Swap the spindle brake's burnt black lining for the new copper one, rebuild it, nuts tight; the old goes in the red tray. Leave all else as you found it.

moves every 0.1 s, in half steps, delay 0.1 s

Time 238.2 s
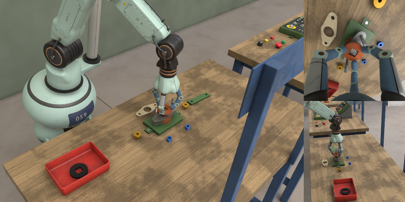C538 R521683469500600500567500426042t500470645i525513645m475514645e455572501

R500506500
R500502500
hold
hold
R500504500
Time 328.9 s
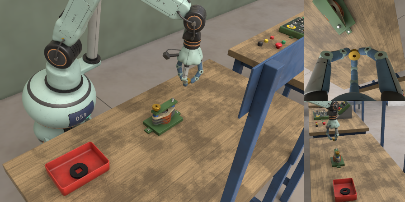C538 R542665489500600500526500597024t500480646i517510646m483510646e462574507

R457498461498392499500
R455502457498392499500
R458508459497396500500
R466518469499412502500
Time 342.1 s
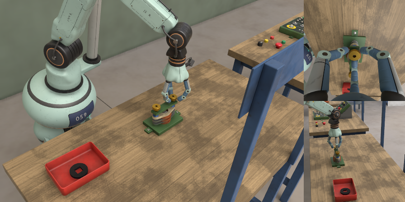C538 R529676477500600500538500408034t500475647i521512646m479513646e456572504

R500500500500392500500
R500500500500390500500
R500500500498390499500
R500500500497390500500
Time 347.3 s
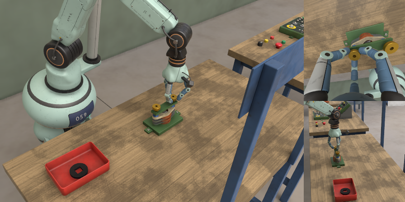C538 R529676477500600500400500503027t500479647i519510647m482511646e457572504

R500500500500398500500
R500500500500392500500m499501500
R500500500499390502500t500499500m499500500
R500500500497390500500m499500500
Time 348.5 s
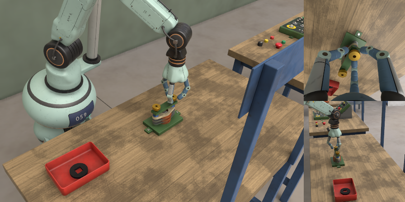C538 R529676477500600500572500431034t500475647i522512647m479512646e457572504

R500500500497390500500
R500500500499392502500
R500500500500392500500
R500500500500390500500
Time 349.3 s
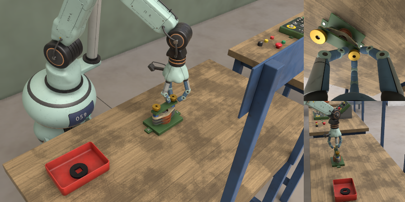C538 R529676477500600500562500578034t500475647i522512647m479512646e457572504

R500500500498392499500
R500500500500392500500
R500500500499392502500
R500500500499392502500t500505500i495498500m504498500
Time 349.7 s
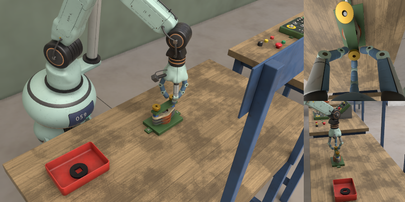C538 R529676477500600500485500599034t500475647i522512647m479512646e457572504

R500500500500392500500
R500500500500398500500t500505500i495497500
R500500500498438499500t500500499i499499500m504498501
R500500500500478500500t500504499i496497498m503498499
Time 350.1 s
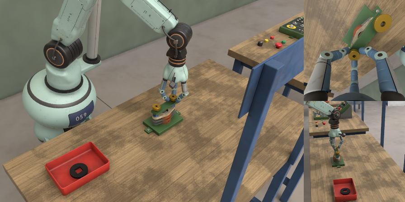C538 R529676477500600500421500562027t500478647i518511647m481511647e457572504

R500500500500496500500t500508497i491494495m508495496
R500500500t500512495i486491492m513493492
R500500500500508500500i486491492
R500498500500546500500
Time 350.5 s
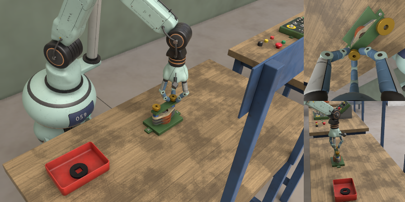C538 R529676477500600499419500559024t500480646i517511646m483510646e457572504

R500498500500588500500m512493494
R500498500501606498500i486492493
R500498500501608498500
R499498502500608500500
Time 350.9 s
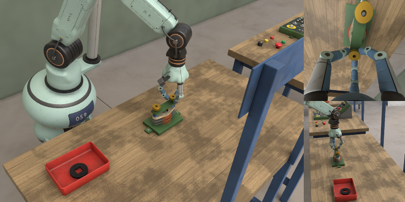C538 R529676477500600499470501596024t500480646i517510646m483510646e457572504

R499498502502610501500
R500498500503612500500
R500498500501610498500
R499498502500610500500
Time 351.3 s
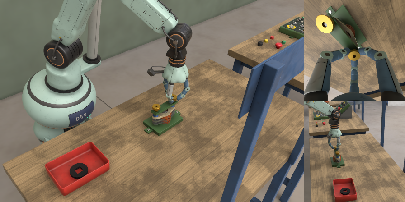C538 R529676477500600500551500586024t500480646i517510646m483510646e457572504

R499498502502608501500
R500498500502608501500
R500498500500610500500
R499498502501610498500
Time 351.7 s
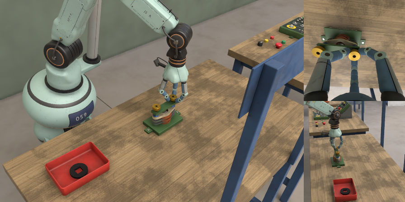C538 R529676477499600500598501521024t500480646i517510646m483510646e457572504

R499498502501608498500
R500498500500610500500
R500498500500610500500
R499498502501610498500
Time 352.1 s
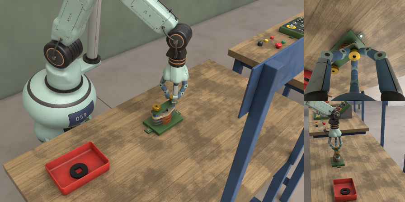C538 R529676477500600499582500443024t500480646i517510646m483510646e457572504

R499498502501610498500
R500498500500610500500
R502498501500610500500
R500498500501608498500
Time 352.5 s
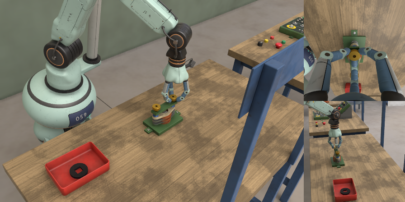C538 R529676477500600499513499401024t500480646i517510646m483510646e457572504

R500498500501610498500
R500498500500612500500
R500498500502610501500
R499498502501610498500
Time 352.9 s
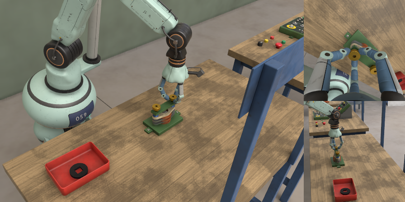C538 R529676477500600499435499424024t500480646i517510646m483510646e457572504

R500498500500608500500t500507497i490494495m509494495
R500498500500608500500t500503499i496498498m503498498
R502500501500596500500t500499500i501501500m499501500
R500500500500518500500t500497500i503502500m497502500
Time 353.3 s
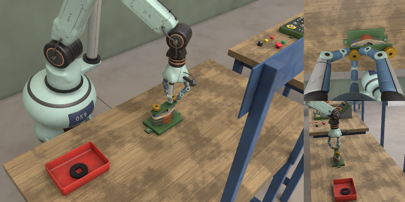C538 R529676477500600499400500494025t500480646i518511647m482511646e457572504

R500500500500436500500t500496500m497501500
R500498500500398500500
R499500502500390500500t500499500i502501500
R500500500500390500500m499501500
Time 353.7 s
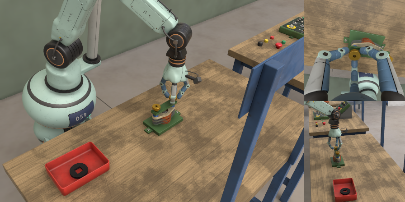C538 R529676477500600500413500451032t500476646i520512647m480512646e457572504

R500500500500392500500t500499500
R500500500498392499500m499500500
R500500500498390499500
R500500500499390502500
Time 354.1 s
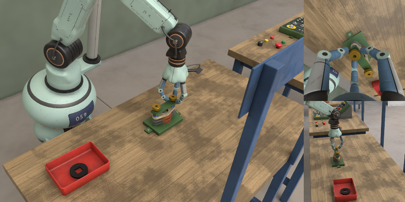C538 R529676477501600500477500403034t500475646i522513647m479513646e457572504

R500500500499392502500
R500500500500392500500
R500500500500390500500
R500500500500390500500
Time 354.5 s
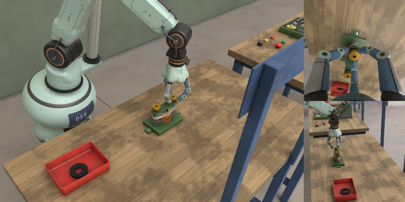C538 R529676477500600500556500417034t500475646i522513647m479512646e457572504

R500500500500390500500
R500500500499392502500
R500500500497390500500
R500500500500390500500
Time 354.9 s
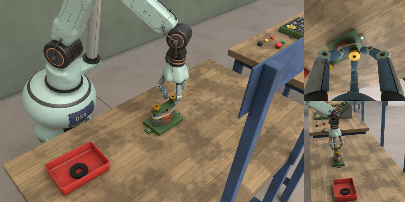C538 R529676477500600499599500485034t500475646i522513647m479512646e457572504

R500500500500390500500
R500500500500390500500
R500500500500390500500
R500500500498390499500
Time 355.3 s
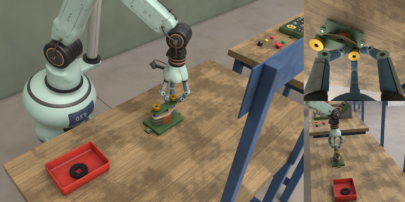C538 R529676477500600500578500563034t500475646i522513647m479512646e457572504

R500500500498390499500
R500500500499392502500
R500500500499392502500
R500500500498390499500
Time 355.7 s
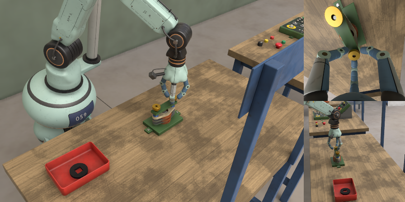C538 R529676477500600500507500600034t500475646i522513647m479512646e457572504

R500500500498390499500t500504500i496497500m504498500
R500500500499392502500
R500500500499398502500t500504500i496497500
R500500500500438500500i495497500m504498500
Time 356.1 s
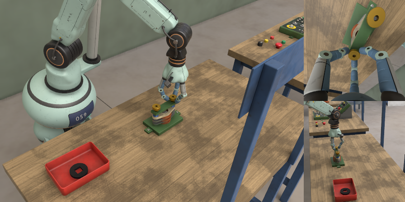C538 R529676477500600499431500573028t500478647i519511647m481511646e457572504

R500500500500478500500t500502499i496497498m502499499
Rt500506498i491495496m507496497
Rt500510496i487492493m512493494
R500500500501508498500t500513494i484490490m516491491
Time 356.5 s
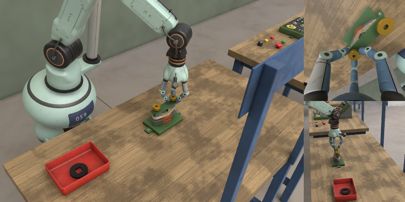C538 R529676477500600499419500558026t500479646i518511647m482510646e457572504

R500500500501542498500t500519490i476485484m524487485
R500500500500578500500t500521489i474484482m525486483
R500498500500594500500m525485483
R500498500500598500500
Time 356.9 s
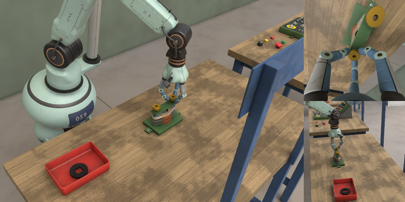C538 R529676477500600500448500585023t500480646i517510646m484510645e457572504

R500498500500598500500m524485484
R500498500502600501500t500518491i476487485m521486486
R500498500503600500500t500514493i481490489m516489490
R500498500501600498500
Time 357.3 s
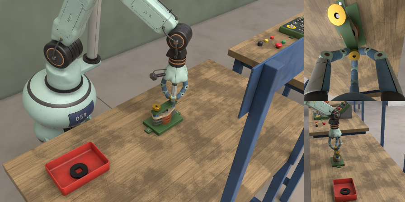C538 R529676477500600500520500598023t500480646i517510646m484510645e457572504

R500498500500598500500
R500498500500598500500
R500498500500600500500
R499498502500600500500
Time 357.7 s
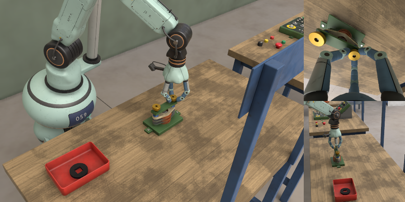C538 R529676477500600499581500559024t500480646i517510646m483510646e457572504

R499498502501600498500
R500498500501598498500
R500498500502598501500t500516492i478488487m520487488
R499498502502596501500t500514493i481490489m517489490
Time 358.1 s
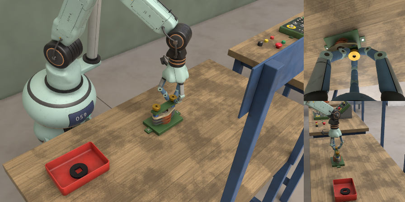C538 R529676477500600499599500488024t500480646i517510646m483510646e457572504

R499498502501574498500
R499498502500554497500t500516492i478489487m519487488
R500498503500544500500t500518491i475487485m521485486
R502498501500540500500t500520490i472486482m523483484
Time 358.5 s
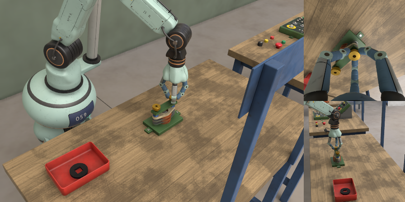C538 R529677477500600499580499440024t500480646i518509646m484511646e457572504

R502498501500528500500
R500498503500518500500
R502498501500514500500
R502498501500514500500
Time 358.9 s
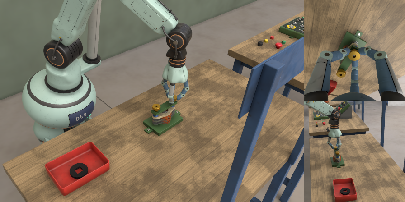C538 R529677477500600499567500426023t500480646i517509646m484511645e457572504

R502498501500514500500
R502498501500514500500
R502498501501514498500
R502498501501514498500i472487483m523482484
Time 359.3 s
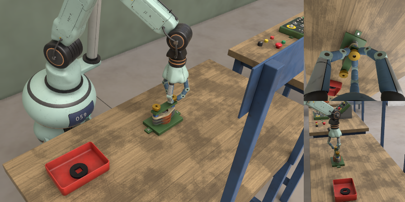C538 R529677477500600499559500419023t500480646i517509646m484511645e457573504

R502498501500514500500
R502498501500514500500
R500498503500514500500
R500498503500514500500
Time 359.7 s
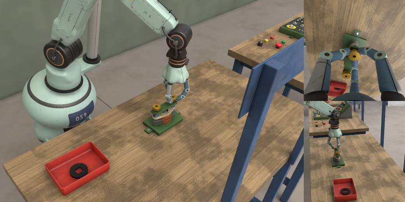C538 R529677477500600500551500414023t500480646i517509646m484511645e457572504

R502498501500514500500i472488482m522481484
R502498501500514500500
R502498501500516500500
R502498501500516500500
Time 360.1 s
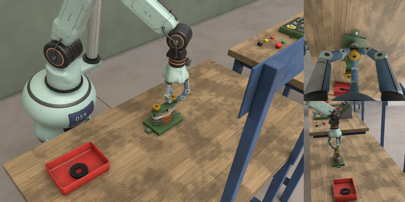C538 R529677477500600500541500409023t500480646i517509646m484510645e457573504

R502498501500514500500
R502498501498514499500
R500500500500496500500
hold
